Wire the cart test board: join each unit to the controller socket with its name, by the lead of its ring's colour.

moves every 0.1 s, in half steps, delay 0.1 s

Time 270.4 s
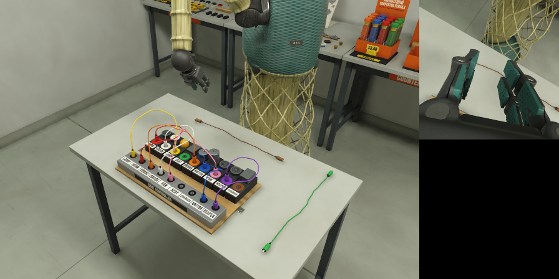C537 R489689603526576560592499461042e479540627

R492544561528440498500e544540410
R496552554526442502500e555548398
R497562547525444503500e569560387
R499572542524444505500e581574377
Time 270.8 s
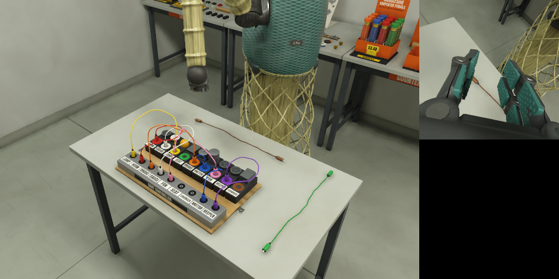C537 R487698616497562579600500504042e487548609

R501578534522444506500e587590378
R504582529518448509500e580602388
R505586522517452511500e588616394
R505588518515454510500e608626399
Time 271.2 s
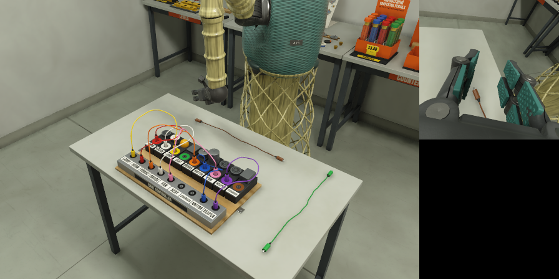C537 R487715624461547579590500544042e504568583

R505592512513456511500e618636409
R507594508511458510500e619642425
R506586505507468508500e595628448
R504570504504480504500e557598470
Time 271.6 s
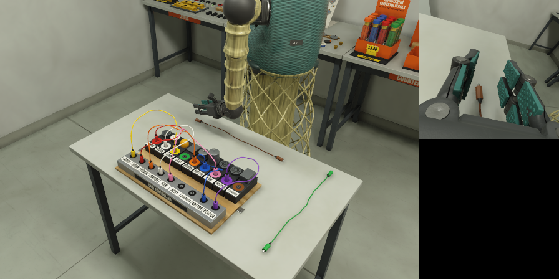C537 R488735627433534566570500571042e529598563

R501544503502490501500e527558486
R500518500e506522496
hold
hold
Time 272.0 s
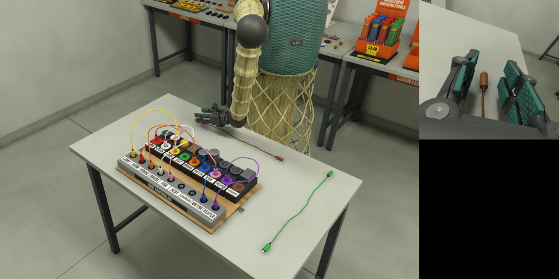C537 R488746627426530560563499578042e537613559

hold
hold
hold
R498498499
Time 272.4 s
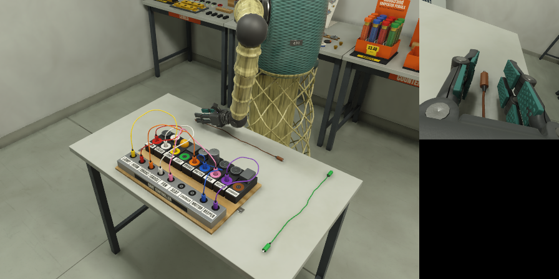C537 R488745627426531560563500578042e537612559

hold
hold
hold
R501504503499494502500
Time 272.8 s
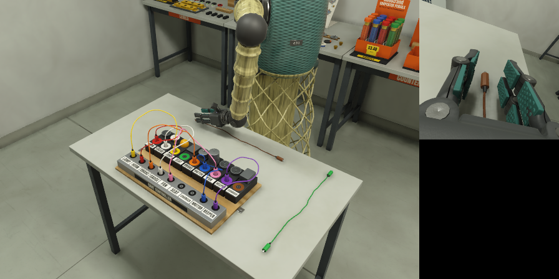C537 R488745627426531560563500578042e537612559

R500506504499484502500
R499508506500482500485
R500508504
R498512504
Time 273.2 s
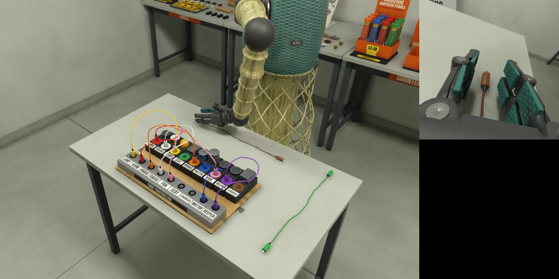C537 R488747628421531553555500583037e544615559

R497512501
R499512502
R500510504
R499508506
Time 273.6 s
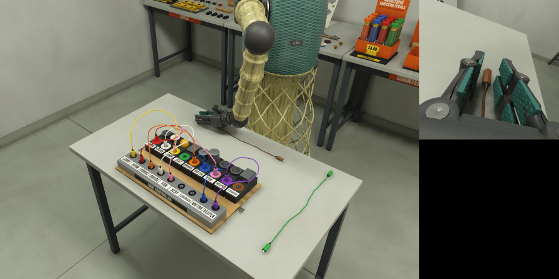C537 R487749628421531553555500583027e544618558

R495508506
R495508506
R496508507
R500500500
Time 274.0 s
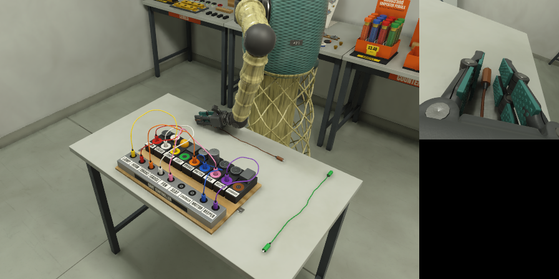C537 R487751629421531553555500583027e544621558

hold
R500500500
hold
hold
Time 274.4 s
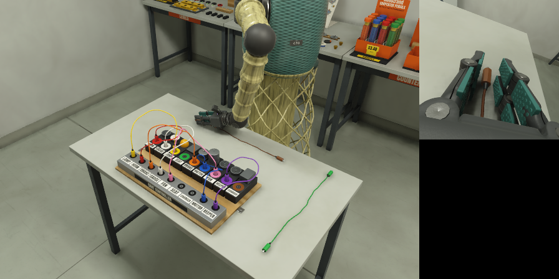C537 R487751629421531553555500583027e545620558

hold
R500498500
R500498500500500500490
R502498501500500500473
R502498501
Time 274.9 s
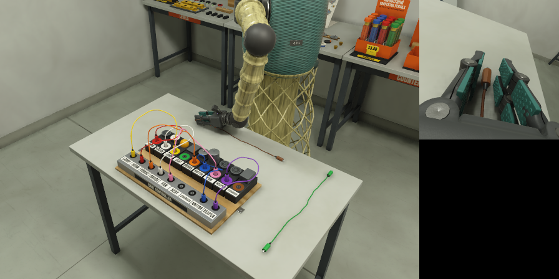C537 R487750629421531553555500583026e545620558

hold
R500492500
R500456500
R500424500e503422513
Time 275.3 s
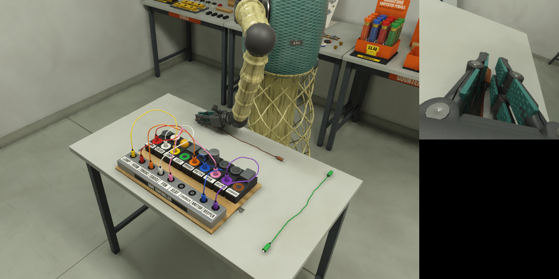C537 R487750629421531553555500583014e545620558

R502440501e499438511
R501478503e498480504
Re500502500
R499502497
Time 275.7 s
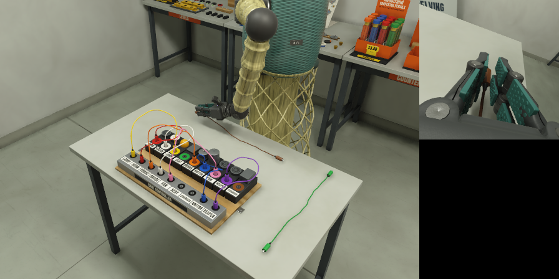C537 R487739629421531552555500583014e545608560

hold
R502496501
R502468501498498499500
R504430497497494496500e510418521
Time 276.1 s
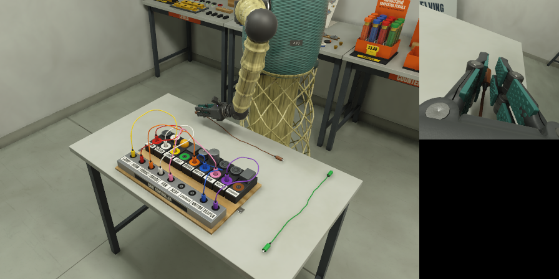C537 R487739629421531553555500583014e545608560

R512402495495492493500e514378536
R522390491494490490500e519358552
R535392479494488490500e522352564
R549398464495486488500e524354579
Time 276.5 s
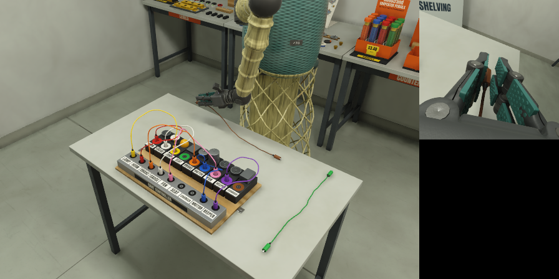C537 R489720628420537546550501586014e548584567

R565412450495484487500e523362585
R578428441494484486500e520382586
R590446431493482483500e515402579
R598466423493480479500e510426565
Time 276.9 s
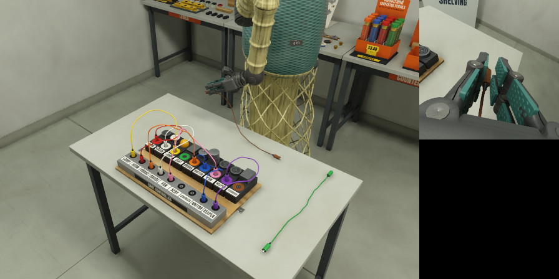C537 R503700618419548535540501592014e553554586

R598482419494478477500e504446551
R599490417494476475500e496460540
R601494416494476475500e486468533
R601494416495476473500e480476526
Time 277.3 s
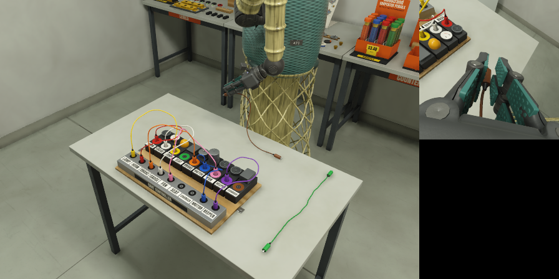C537 R524695601424562519524500597014e554540598

R599496417496474471500e473482518
R597496416497474470500e466488510
R596498414499474470500e461496503
R596498414500474469500e455504496
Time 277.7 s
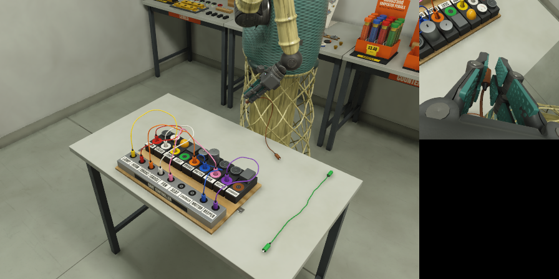C537 R545693584435576504506499600014e550536602

R596498414502472470500e450512489
R594498413502472470500e448520479
R590500408504474469500e445530471
R584500403506474470500e442540465
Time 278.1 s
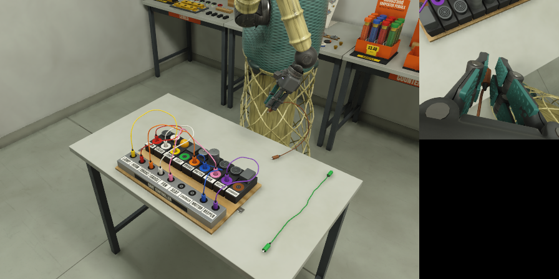C537 R565692565453588494485499599014e540538600

R570500394508474470500e432552457
R549500383507476472500e422562455
R513502379507476472500e407570458
R475502383508478475500e391574468
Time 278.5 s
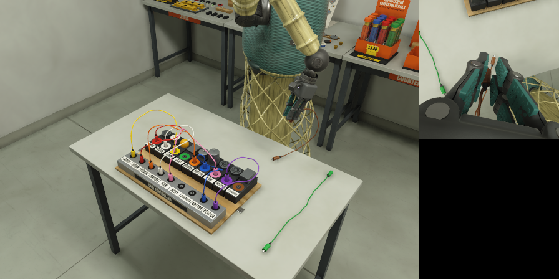C537 R580692543473596493467498594014e527549591

R442500391510478476500e376578479
R415502405511478478500e373578491
R398504416510480480500e377576502
R392504429510482480500e388574510
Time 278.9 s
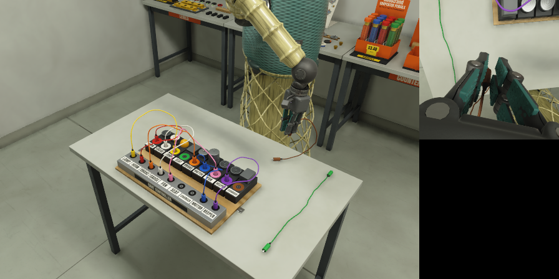C537 R570692520491600498451497587014e502565586

R391506435511482483500e403574510
R391506437512482484500
R389512436512482484500
R391520437512484486500
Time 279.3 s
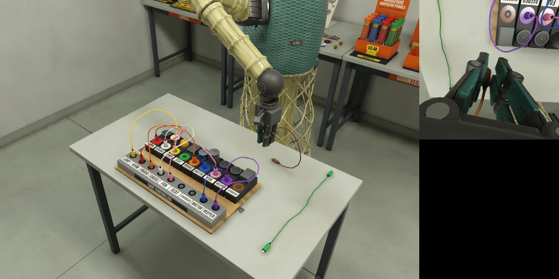C537 R546693505504600507439497579014e481581588

R396536440511484487500e471576486
R405552444510484489500e485584477
R424578456509486491500e500586469
R454604471509488491500e514590462
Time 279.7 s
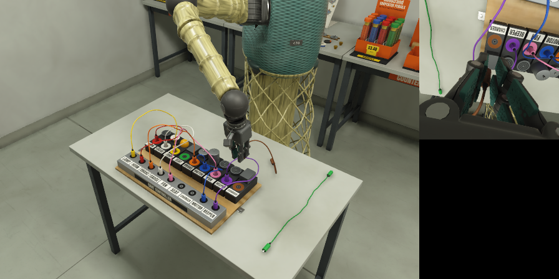C537 R523700492514598517429497571014e474598585

R485618490508490493500e519584465
R511616510505492498500e517570475
R527590527502496501500
R538554541
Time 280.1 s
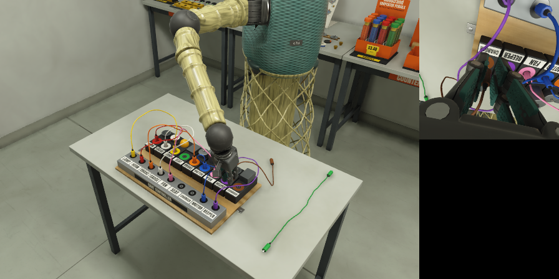C537 R517724489517595525424497565014e477616578

R533522536
R517504520
R506500505501500498500
hold
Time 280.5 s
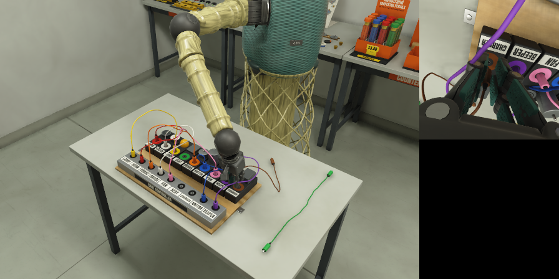C537 R523731495517595525424497565014e477617578

hold
hold
hold
R504498502
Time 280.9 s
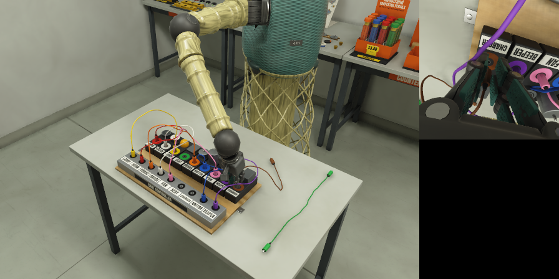C537 R523731495517595525424497565014e477617578

hold
hold
hold
hold
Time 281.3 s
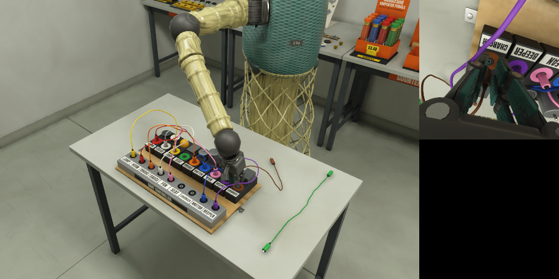C537 R523731495517595525424497564014e477617578

hold
hold
R498508499498500499500
R494518499497500496500
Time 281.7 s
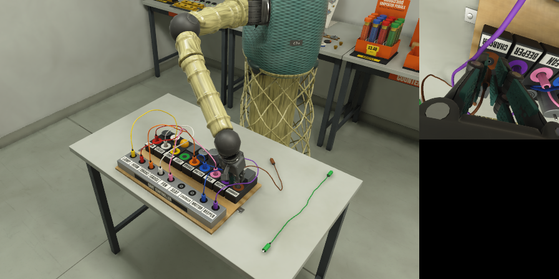C537 R523731495517595525424497564014e477617578

R496518500
R500512500
R503508499
R502508501
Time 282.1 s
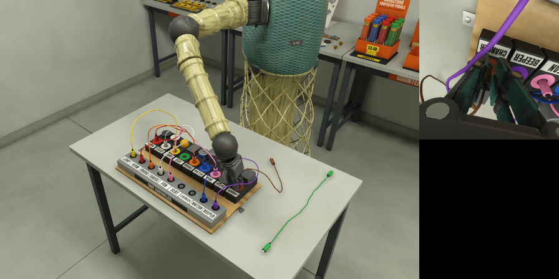C537 R522735495519595524424499565014e476619578

R502512501
R502516501
R502520501
R501522503
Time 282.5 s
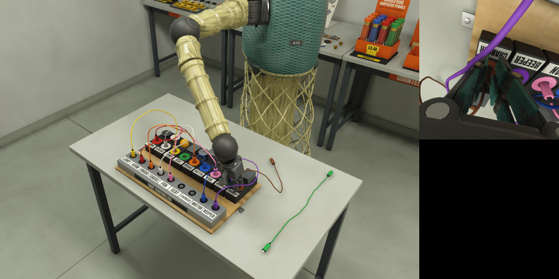C537 R522737495519595525424499565014e477621578

R501524503
R501528503
hold
hold
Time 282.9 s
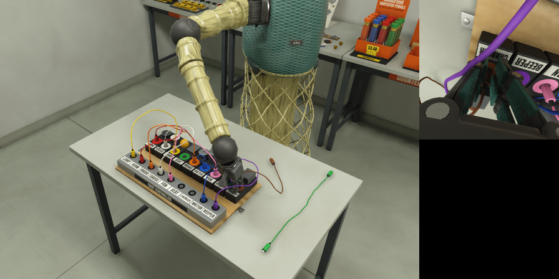C537 R522738495520595525424499564014e477622577

R499510502
R499500502
R499498502
hold
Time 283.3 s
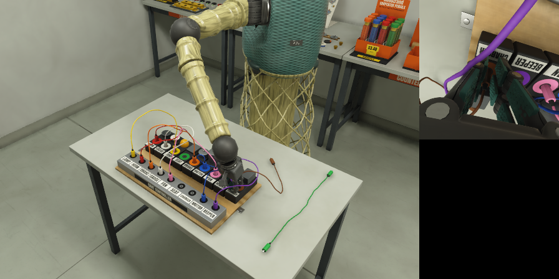C537 R523738495519595524424499565014e477621578

R502498501
hold
R500498500500500500516
hold
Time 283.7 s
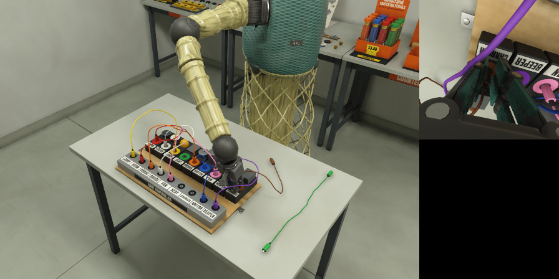C537 R523738495519595524424499565014e477621578

hold
hold
R502494501
R502462501499502502500
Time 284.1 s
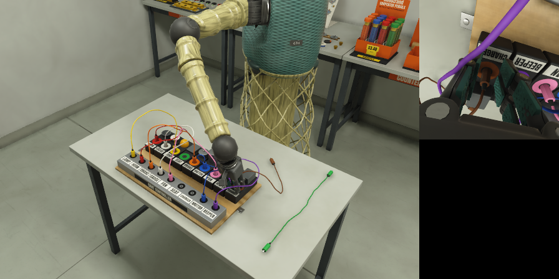C537 R522738495519595524424499565031e477621578

R501426503496506503500e481452520
R503398508491518509500e472424533
R505392518486530515500e473404542
R509394522483538521500e484390546
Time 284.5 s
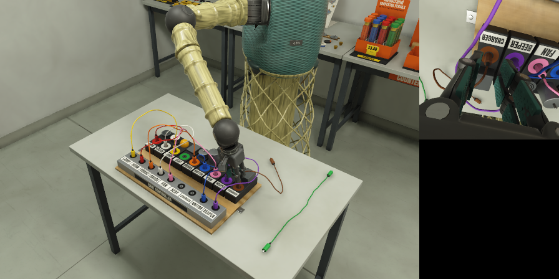C537 R522721496516597517430499572031e473611582

R515402528484542523512e502386541
R524410537485544526500e523380536
R532418545487546527500e542382527
R540430551490546529500e565388518
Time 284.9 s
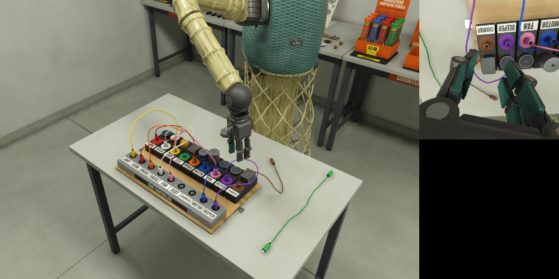C537 R526701503502600501457500590042e472586591

R546444556493546532500e589394508
R553460560495548533500
R557470561497548532500
R560480563501548534500
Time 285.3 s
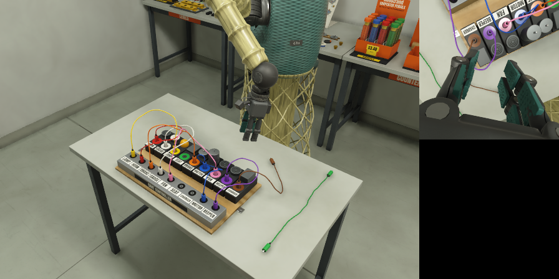C537 R536690516479598498491500600043e490562594

R560492563506548534500
R562504560508550533500e632482467
R563514558510550534500e627504460
R559528552515550534500
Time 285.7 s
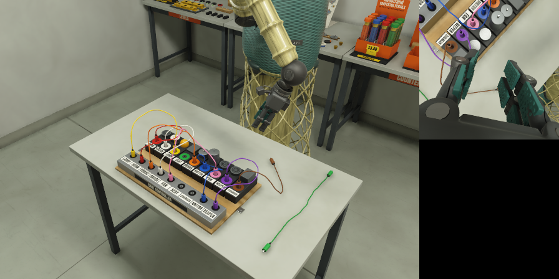C537 R548688529457590512528500596042e518552591

R557540548518550531500
R553554542519550529500
R546562534522550529500
R536570527523550525500e550604435
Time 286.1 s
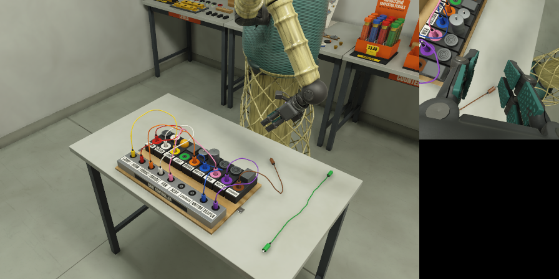C537 R559697539448575540562501579043e542560580

R531576520525550521500
R522582513527550518500
R520586510528548516500
R514592507529546514500
